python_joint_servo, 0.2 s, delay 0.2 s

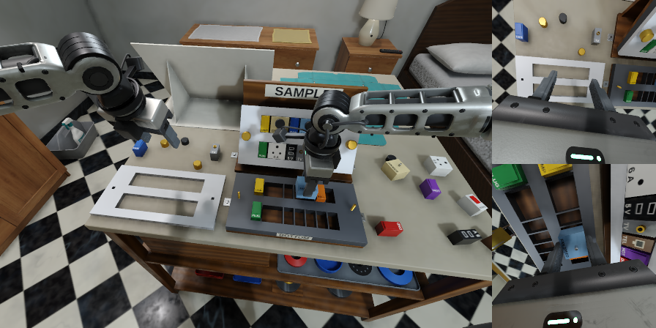R joints 83 49 -103 106 -100 75 -16, 417 -206 71, 0 -1 -100, 97 -26 0, 43. L joints 91 40 -94 102 77 -71 41, 507 127 179, 31 -14 -94, -39 -92 0, 62. Torso joints 436. Base. Head -8 48. Camera 118 -11 507, 66 -9 -75, -14 -99 0
right.servo_j([1.453, 0.849, -1.793, 1.853, -1.739, 1.303, -0.271])
right.gripper.move(0.043)
left.servo_j([1.584, 0.706, -1.635, 1.788, 1.345, -1.247, 0.722])
left.gripper.move(0.062)
torso.move(0.436)
base.move(0.000, 0.000, 0.000)
head.move(-0.140, 0.844)

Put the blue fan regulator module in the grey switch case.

right.servo_j([1.432, 0.842, -1.800, 1.838, -1.757, 1.283, -0.272])
right.gripper.move(0.033)
base.move(0.000, 0.000, 0.001)
